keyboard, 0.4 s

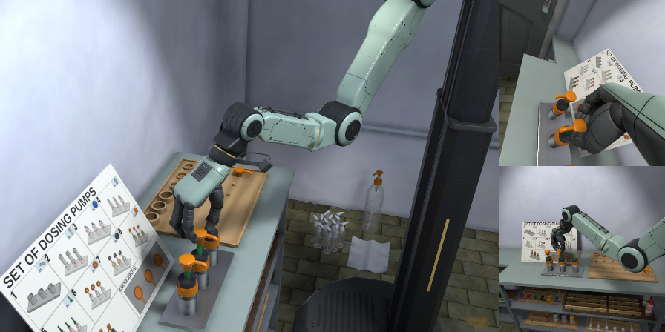R -84 712 938, -2 100 2, -79 0 -61, 26, tips 20 32 149, 31 77 150, 8 78 149, -14 52 68. Camera 883, 2 50 87, 100 -4 0

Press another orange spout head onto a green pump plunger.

> f5 x16 thumb 1 15 -7 index -1 -7 -2 middle 0 -7 -3 ring 0 -1 1
